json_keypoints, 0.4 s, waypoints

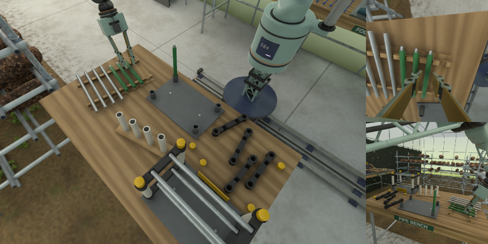R 846 -495 61, 8 37 -93, -98 20 0, 34. Camera 1248 312 777, -39 -36 -85, -69 72 1
{"arm": {"points": [836.7, -539.3, 172.7, 872.4, -500.8, 61.5, 819.6, -490.1, 61.3]}}

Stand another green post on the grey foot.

{"arm": {"points": [836.3, -538.0, 149.1, 872.0, -500.9, 37.4, 819.3, -489.9, 37.2]}}
